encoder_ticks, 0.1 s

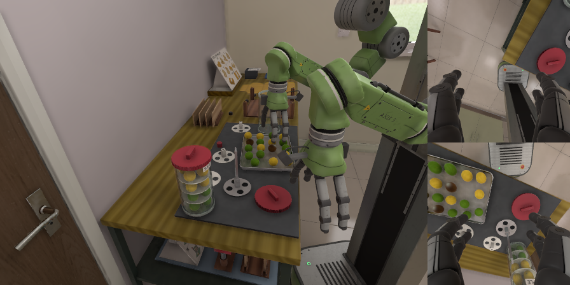R joints -9 -51 83 87 110 159 31, 365 -151 224, 5 1 -100, 3 100 1, 106, tips 18 -61 147, 18 61 147, -18 61 147, -18 -61 147. L joints 4 -45 96 67 106 164 -168, 403 222 245, 0 0 -100, 0 -100 0, 126, tips 18 74 147, 18 -74 147, -18 -74 147, -18 74 147. Torso joints 837. Base. Camera 646 591 632, -7 -87 -50, -99 13 -8
1941,1470,2997,3041,3297,3862,2399,106,18,-61,147,18,61,147,-18,61,147,-18,-61,147,2098,1540,3141,2805,3253,3911,131,126,18,74,147,18,-74,147,-18,-74,147,-18,74,147,837,0,0,2048

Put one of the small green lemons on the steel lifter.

1951,1479,2934,3094,3363,3785,2467,92,18,-56,147,18,50,147,-18,50,147,-18,-50,147,2098,1538,3146,2806,3240,3925,119,126,18,74,147,18,-74,147,-18,-74,147,-18,74,147,834,0,0,2048
